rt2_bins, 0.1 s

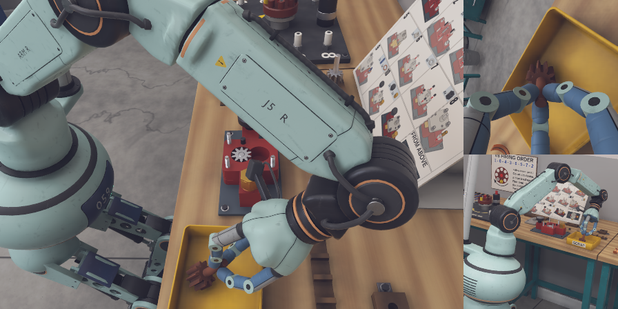R 383 -229 886, -68 -8 -72, 72 9 -69, 5, tips 0 -11 146, 9 5 146, -9 5 146. Base. Camera 467 -460 1359, -16 67 -72, 98 17 -7

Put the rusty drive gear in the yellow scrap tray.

0 131 129 127 128 128 128 230 128 128 128 128 128 128 128 128 128 128 128 128
